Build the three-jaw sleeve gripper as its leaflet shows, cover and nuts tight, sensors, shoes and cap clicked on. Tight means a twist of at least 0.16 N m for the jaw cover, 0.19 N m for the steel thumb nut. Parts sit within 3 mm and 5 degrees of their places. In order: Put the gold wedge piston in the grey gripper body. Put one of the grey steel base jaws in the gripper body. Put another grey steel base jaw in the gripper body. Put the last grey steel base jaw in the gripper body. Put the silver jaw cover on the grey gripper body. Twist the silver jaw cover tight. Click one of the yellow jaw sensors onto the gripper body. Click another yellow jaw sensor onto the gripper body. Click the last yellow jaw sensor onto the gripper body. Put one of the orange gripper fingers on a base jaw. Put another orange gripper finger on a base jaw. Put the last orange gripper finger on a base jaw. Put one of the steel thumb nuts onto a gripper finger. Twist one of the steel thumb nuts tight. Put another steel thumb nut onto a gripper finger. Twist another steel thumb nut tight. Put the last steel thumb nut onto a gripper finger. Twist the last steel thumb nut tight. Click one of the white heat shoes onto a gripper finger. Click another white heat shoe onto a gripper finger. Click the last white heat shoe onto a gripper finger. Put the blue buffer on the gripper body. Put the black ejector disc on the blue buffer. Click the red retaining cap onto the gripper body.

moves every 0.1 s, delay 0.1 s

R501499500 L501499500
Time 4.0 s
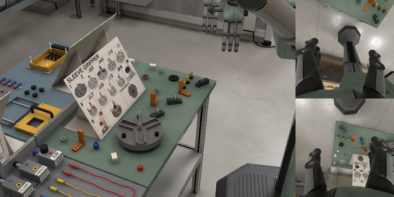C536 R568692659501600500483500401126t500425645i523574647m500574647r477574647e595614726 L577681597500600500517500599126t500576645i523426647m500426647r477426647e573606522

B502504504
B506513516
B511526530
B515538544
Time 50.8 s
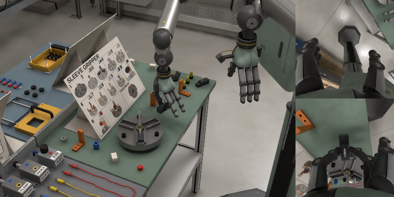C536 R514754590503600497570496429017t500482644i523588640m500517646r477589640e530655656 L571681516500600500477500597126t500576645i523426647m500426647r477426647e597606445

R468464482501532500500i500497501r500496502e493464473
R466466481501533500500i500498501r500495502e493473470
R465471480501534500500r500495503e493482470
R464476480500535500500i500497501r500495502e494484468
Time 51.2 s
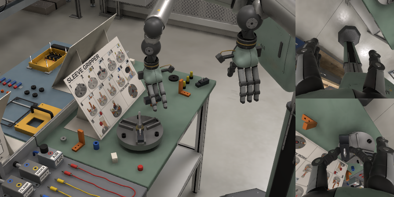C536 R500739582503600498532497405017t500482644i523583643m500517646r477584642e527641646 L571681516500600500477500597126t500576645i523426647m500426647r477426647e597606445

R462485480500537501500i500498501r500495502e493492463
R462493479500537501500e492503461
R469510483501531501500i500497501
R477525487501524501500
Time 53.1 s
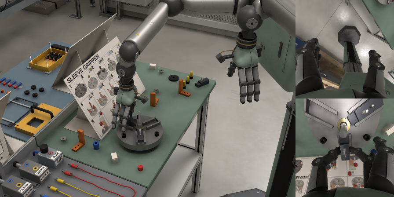C536 R477757569501600498456498410017t500482644i523578645m500517646r477578645e521655621 L571681516500600501477500597126t500576645i523426647m500426647r477426647e597606445

R502503500499499502500
R501503501
R501503501
R501503500
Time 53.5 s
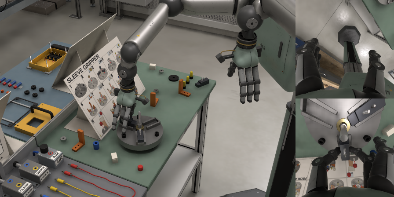C536 R477759569499600497457497410017t500482644i523578645m500517646r477578645e521656623 L571681516500600500477500597126t500576645i523426647m500426647r477426647e597606445

hold
hold
hold
R502501501
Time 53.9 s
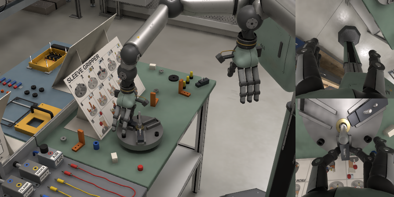C536 R477760569499600497457497410017t500482644i523578645m500517646r477578645e521656622 L571681516500600501477500597126t500576645i523426647m500426647r477426647e597606445

R502504501
R501503501
hold
hold
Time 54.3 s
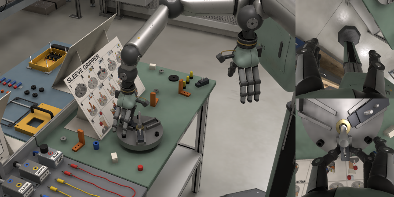C536 R477761569499600497457497410017t500482644i523578645m500517646r477578645e521657622 L571681516500600501477499597126t500576645i523426647m500426647r477426647e597606445

hold
R500502501t500512496m500481493
R501501501500501500500t500501500m500499500
Rt500499500m500501500
R500501501501499500500
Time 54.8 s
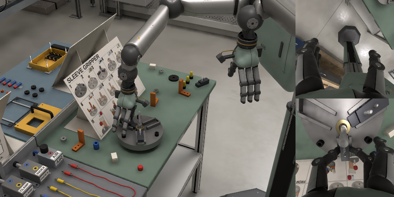C536 R477761569499600497457496410020t500480645i523578645m500517646r477578645e521657622 L572681516500600501477499597126t500576645i523426647m500426647r477426647e597606445

R500500501t500500499m500501500
R501499501t500500499m500501500
Rt500496499i500502499m500506500r500502499
Rt500493500i500512493m500508501r500512494
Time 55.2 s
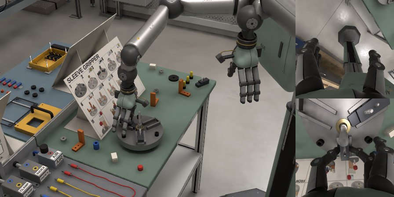C536 R477761569499600498458497409023t500479644i523578645m500519646r477578645e521657622 L571681516500600501477499597126t500576645i523426647m500426647r477426647e597606445

Ri500517490m500509501r500517491
Rt500497501i500516490m500504501r500516490
Rt500501501i500515489m500498500r500515489
Rt500505501m500493500
